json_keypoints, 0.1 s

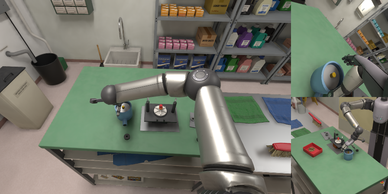R 569 -90 81, 0 -1 -100, 84 -55 0, 81, tips 13 -25 95, 18 101 97, 3 101 99, -10 101 96. Base. Head -22 48. Camera 124 -31 620, 62 -25 -74, -38 -93 0
{"arm": {"points": [569.2, -89.5, 201.3, 527.2, -62.7, 81.1, 611.4, -117.6, 81.5], "thumb": [12.6, -24.8, 94.7], "index": [17.7, 101.0, 97.1], "middle": [3.3, 101.0, 98.7], "ring": [-10.2, 100.6, 96.0]}, "base": [0.0, 0.0, 0.000], "head": [-0.385, 0.837]}

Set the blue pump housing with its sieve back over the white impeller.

{"arm": {"points": [568.4, -89.2, 175.6, 526.5, -62.4, 55.4, 610.8, -117.3, 55.8], "thumb": [12.6, -22.3, 96.2], "index": [17.8, 98.2, 98.5], "middle": [3.3, 98.4, 100.6], "ring": [-10.2, 99.1, 97.5]}, "base": [-0.1, 0.1, 0.000]}
